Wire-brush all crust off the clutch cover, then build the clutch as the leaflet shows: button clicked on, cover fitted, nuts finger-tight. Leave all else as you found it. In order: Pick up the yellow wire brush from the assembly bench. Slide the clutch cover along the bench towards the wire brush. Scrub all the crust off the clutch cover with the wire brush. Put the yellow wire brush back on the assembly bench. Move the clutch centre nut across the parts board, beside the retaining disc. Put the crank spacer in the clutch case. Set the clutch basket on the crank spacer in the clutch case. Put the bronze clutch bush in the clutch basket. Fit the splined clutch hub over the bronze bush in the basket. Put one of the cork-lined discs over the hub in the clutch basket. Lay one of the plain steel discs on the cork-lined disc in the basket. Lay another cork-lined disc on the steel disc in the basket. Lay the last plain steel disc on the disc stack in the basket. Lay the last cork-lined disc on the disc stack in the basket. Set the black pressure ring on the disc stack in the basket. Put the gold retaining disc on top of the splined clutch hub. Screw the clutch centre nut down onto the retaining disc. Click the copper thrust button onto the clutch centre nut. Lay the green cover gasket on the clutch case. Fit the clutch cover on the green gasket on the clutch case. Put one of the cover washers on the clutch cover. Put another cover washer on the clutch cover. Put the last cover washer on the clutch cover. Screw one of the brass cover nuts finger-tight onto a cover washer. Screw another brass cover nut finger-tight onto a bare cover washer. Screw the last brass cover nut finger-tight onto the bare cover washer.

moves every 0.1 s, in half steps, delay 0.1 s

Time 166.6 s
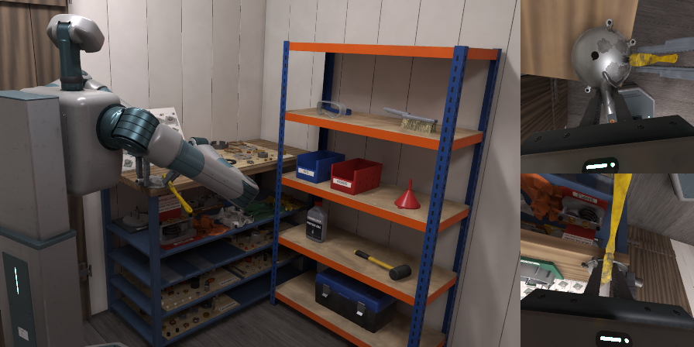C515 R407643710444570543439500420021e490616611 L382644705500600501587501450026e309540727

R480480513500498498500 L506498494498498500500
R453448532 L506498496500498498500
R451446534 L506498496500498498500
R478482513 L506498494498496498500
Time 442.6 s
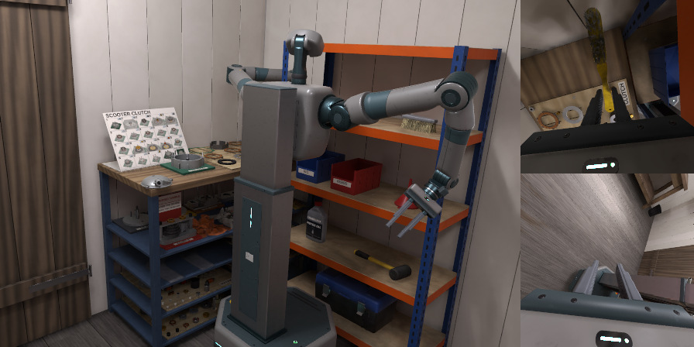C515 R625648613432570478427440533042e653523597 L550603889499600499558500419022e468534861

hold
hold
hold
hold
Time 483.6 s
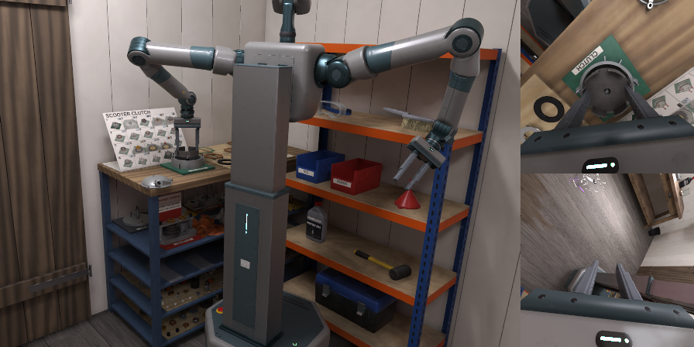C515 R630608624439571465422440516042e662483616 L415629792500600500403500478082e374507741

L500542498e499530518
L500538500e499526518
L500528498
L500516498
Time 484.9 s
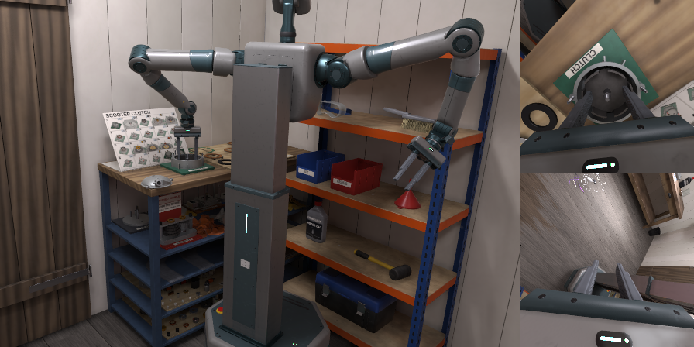C515 R630608624439571465422440516042e662483616 L415639792500600500403500478072e374515745

L500472500
L500452500500500500505e501468480
L500438500e503460476
L498432500e505456474
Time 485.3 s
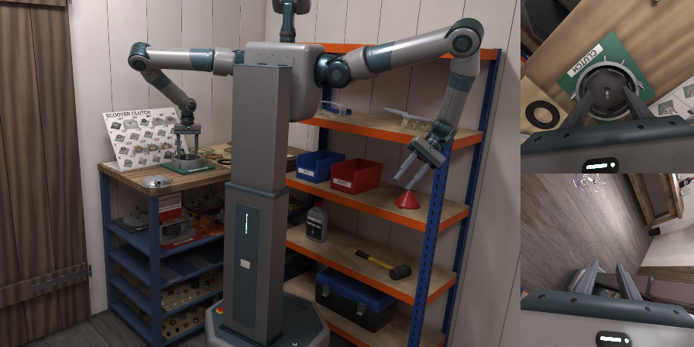C515 R630608624439571465422440516042e662483616 L415634792500600500403500478074e374511744

R500500500 L500440500500500500497e505460478
L500454500e505470482
L504472508498500500464e500484498
L511486520
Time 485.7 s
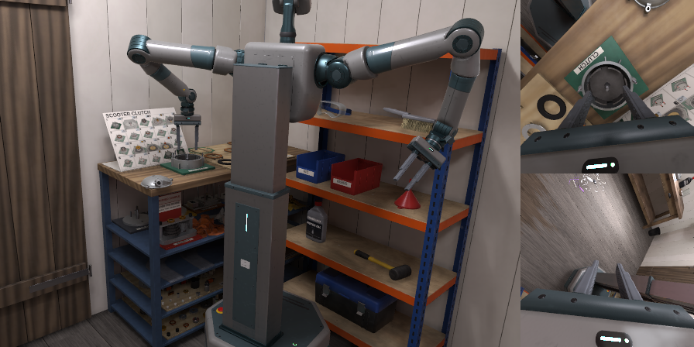C515 R630608624439571465422440516042e662483616 L415623792500600500403500478074e375504739

L529492545500500500500
L550494570e497528580
L571492588e501536606
L589490595e508540626
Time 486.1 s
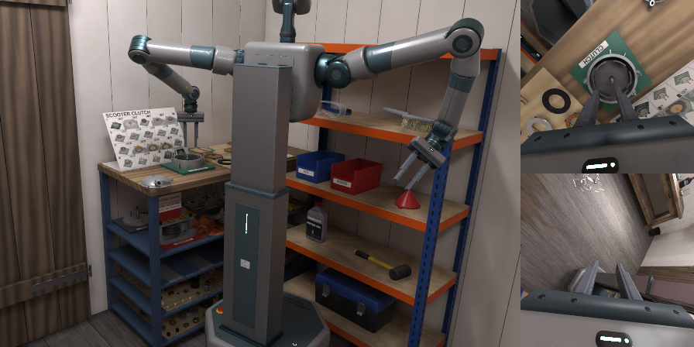C515 R630608624439571465422440516042e662483616 L420621799500600500403500478039e374505747

L601488591e518540637
L609490586e527538643
L611494580e539534645
L613500580e551530648
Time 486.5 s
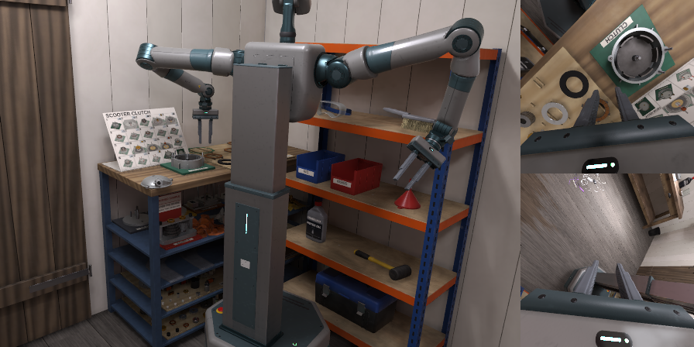C515 R630608624439571465422440516042e662483616 L437619816500600500403500477039e377513771

L613504580
L611508582
L611510582
L609512582
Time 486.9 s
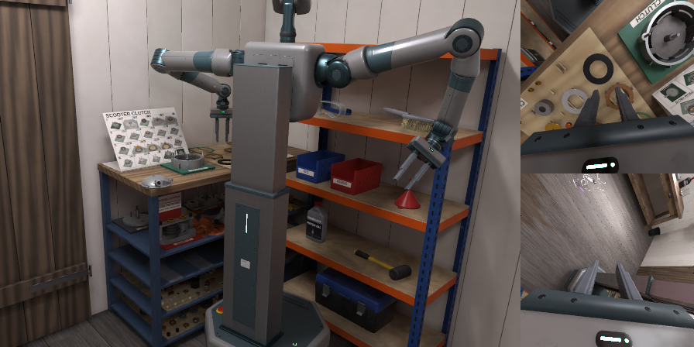C515 R630608624439571465422440516042e662483616 L458620831499600500403499477039e388518799

L609512582
L609512582
L611510582e603506599
L611512580
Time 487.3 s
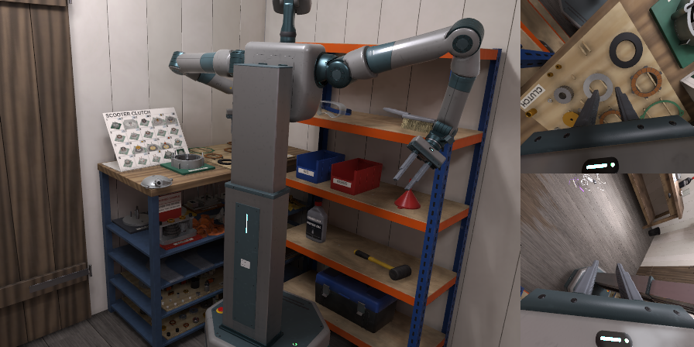C515 R630608625439571465422440516042e662483616 L478623847499600499403499477039e405520821

L609510584
L609512582
L609512580
L612514574e618514558
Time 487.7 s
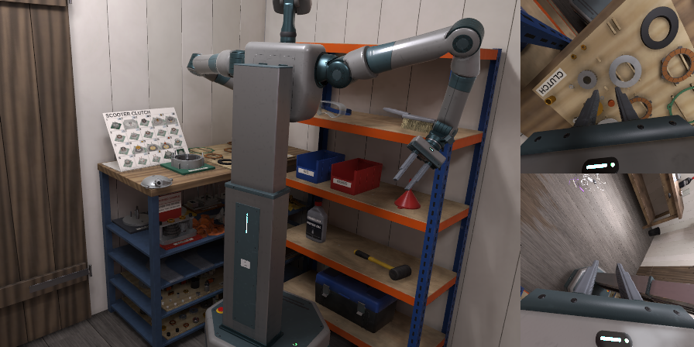C515 R630608625439571465422440516042e662483616 L498625862500600499403499477039e425522837

L616516562e624514552
L621522546e625514544
L623526530
L621530518502498498500
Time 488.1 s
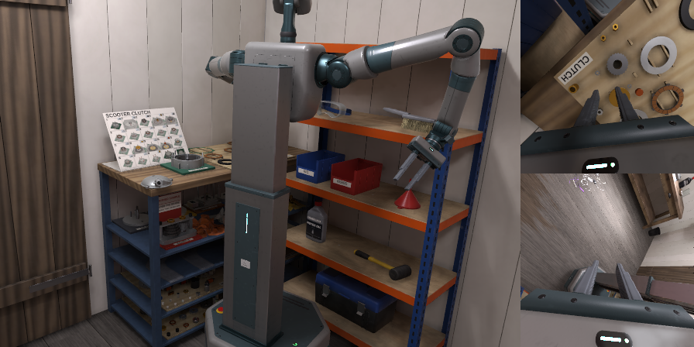C515 R630608625439571464422440516042e662483616 L519629874499600499403499477039e448525847

L606526509
L576520504
L544510503
L518504501
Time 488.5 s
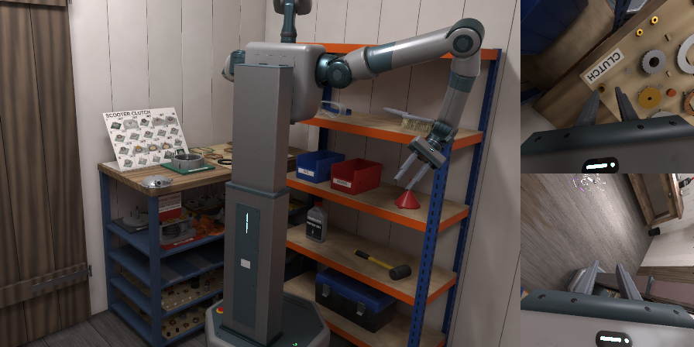C515 R630608624439570465422440516042e661482616 L539634877500600499403499477039e467529851

L504500500
hold
hold
hold
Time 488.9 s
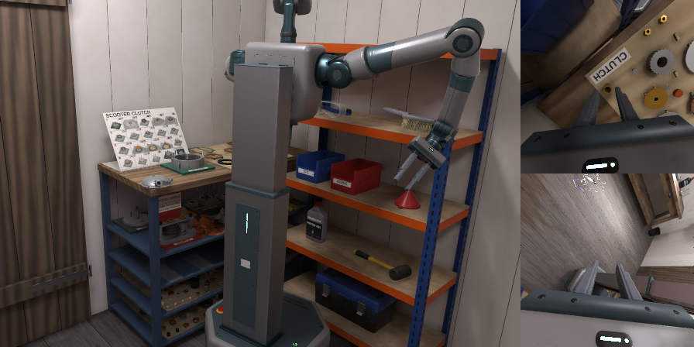C515 R630608624439571465422440516042e661482616 L542634877500600500403500477039e469530851

L498506498
L496516498
L496528498
L496536500
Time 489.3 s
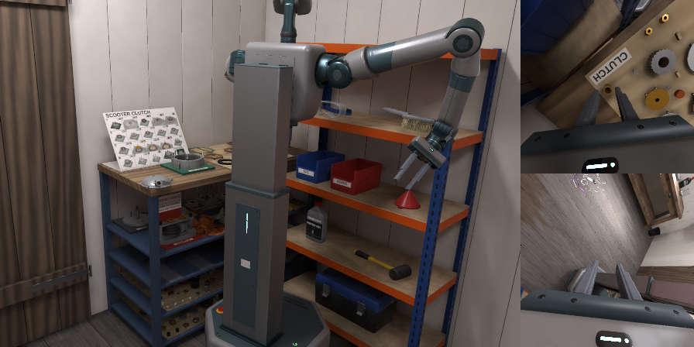C515 R630608624439571465422440516042e661482616 L542636877500600500403500477039e470531851

L498536500
L498532500
L498522498
L498512500
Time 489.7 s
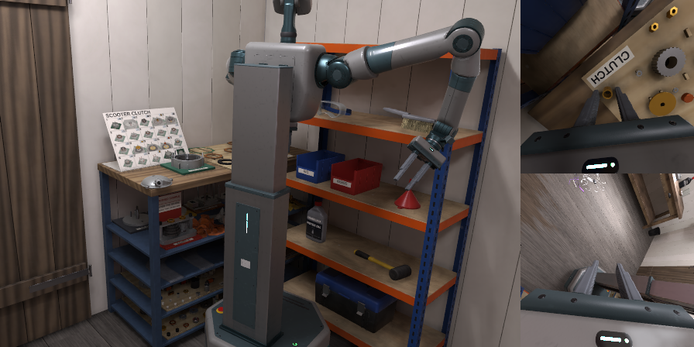C515 R630608624439571465422440516042e661482616 L542643877500600500403500477039e471535851

L498504498
hold
hold
L498498500500500500462
hold
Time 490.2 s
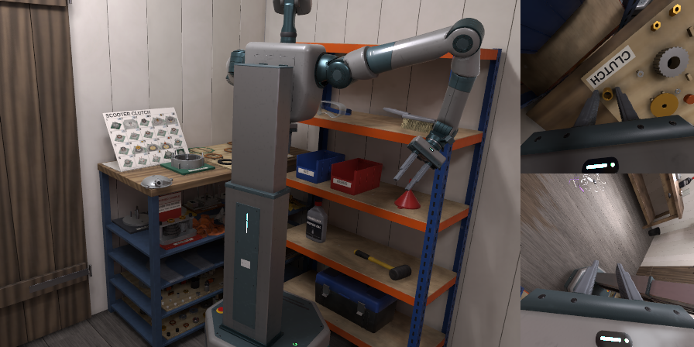C515 R630608624439571465422440516042e661482616 L542644877500600500403500477039e472536851

hold
hold
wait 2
L498490498
L494480498
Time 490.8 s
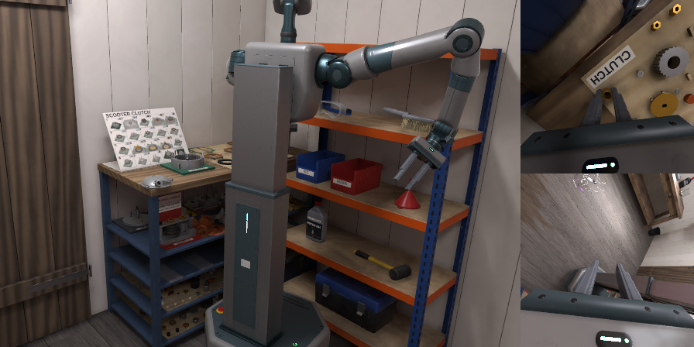C515 R630608624439571465422440516042e661482616 L542644877500600500403500477023e472536851

L480462497
L458450497
L426442494
L396444489
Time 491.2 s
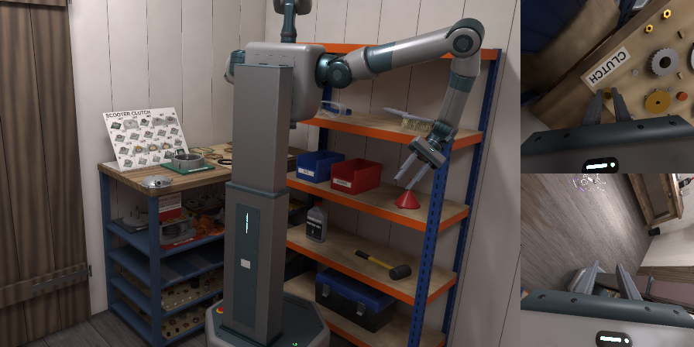C515 R630608624439570465422440516042e661482616 L539638877500600500403500477023e467532851

L378448484e387460478
L373456474e385464470
L377464458
L382474440
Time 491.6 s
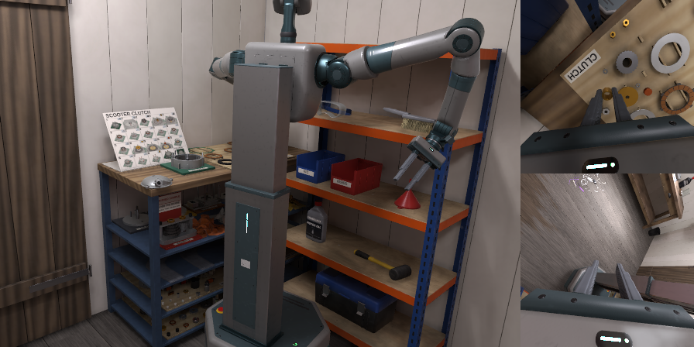C515 R630608624439571465422440516042e661482616 L519629874501600501403501477023e447525847

L386480426
L387484418
L387486416
L387486416
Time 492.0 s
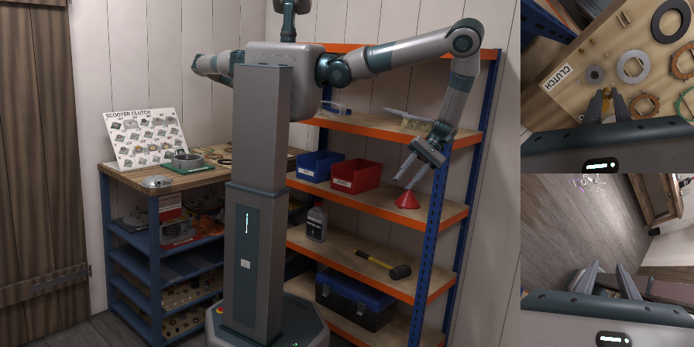C515 R630608624439570465422440516042e662482616 L498625862500600501403501477023e425522837

L387486416
L389486414
L389486414
L389486414
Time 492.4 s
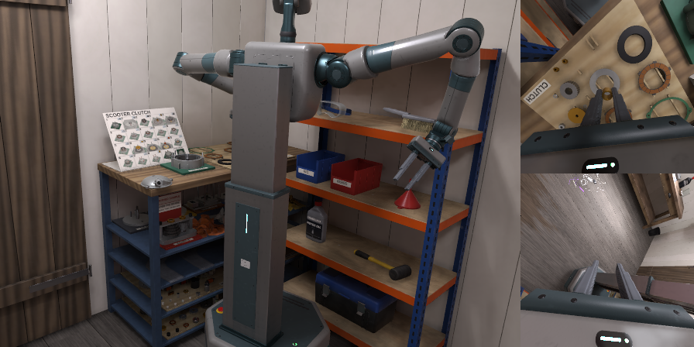C515 R630608624439571465422440516042e662483616 L478623847500600500403501477023e404520820

L389486416e412488377
L389486416e418488367
L389488416e425488359
L389490416e433482354
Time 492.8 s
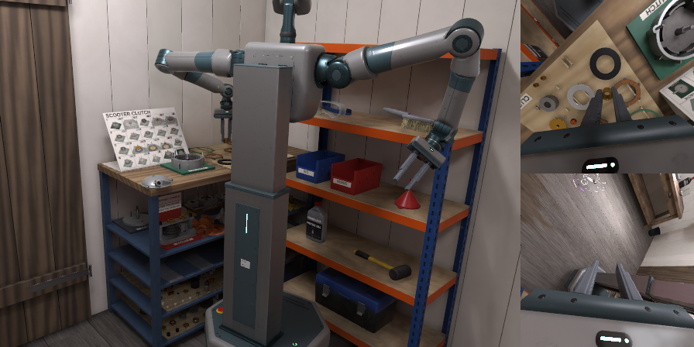C515 R630608624439571465422440516042e661483616 L458620831500600500403500477023e387518798

L387498416e447474354
L387504416e457472353
L391508414e469464359
L395510411e479460361
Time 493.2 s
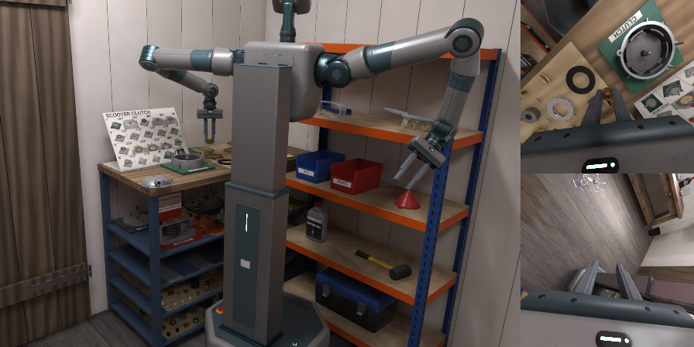C515 R630608624439571465422440516042e662483616 L437620816501600500403501477023e377513771

L407510405e488458370
L419510407500500502500e496462382
L442508424e501472410
L462506447e504482442
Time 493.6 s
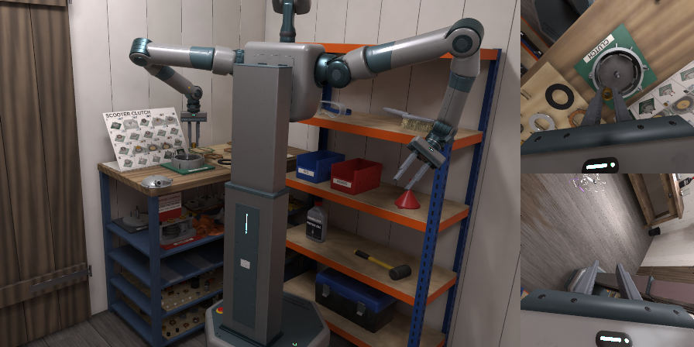C515 R630608624439571465422440516042e662483616 L420622799500600500403500477023e374506746

L481504473
L492500492
hold
hold
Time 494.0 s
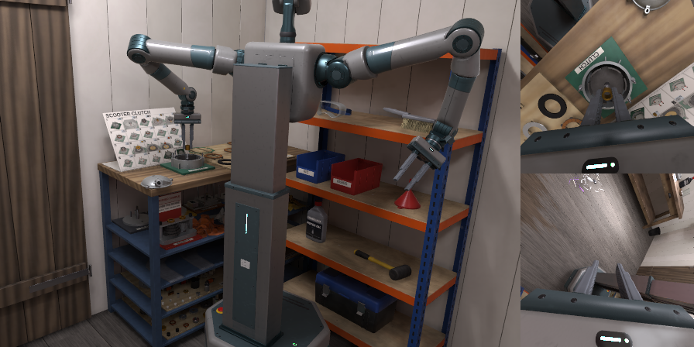C515 R630608624439571465422440516042e662483616 L415623792500600500403500477023e375504738

L500500500
hold
L500506500
L500514500
L500526500
